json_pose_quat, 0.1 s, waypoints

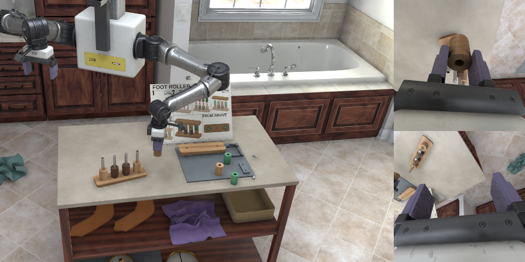R 590 -49 510, 0 0 -100, 0 -100 0, 94. L 449 383 179, 0 0 -100, 98 18 0, 34. Base. Camera 1970 786 1281, -83 -13 -54, -21 97 9
{"right": {"position": [0.590, -0.049, 0.510], "rotation": [0.000, 1.000, 0.000, 0.000], "gripper": 0.094}, "left": {"position": [0.449, 0.383, 0.179], "rotation": [0.001, -0.639, -0.769, 0.000], "gripper": 0.034}, "base": [0.000, 0.000, 0.000]}

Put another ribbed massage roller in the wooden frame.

{"left": {"position": [0.473, 0.297, 0.193], "rotation": [0.000, -0.642, -0.766, -0.001], "gripper": 0.024}}
